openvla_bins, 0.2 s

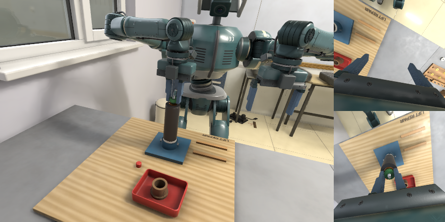R 22 -42 615, -7 89 46, 91 24 -34, 25. L 309 -8 563, -7 89 45, 99 10 -5, 110. Base. Camera 456, 7 -89 -45

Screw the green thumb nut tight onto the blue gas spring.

128 128 128 122 204 166 0 128 128 128 128 128 128 255 128 128 128
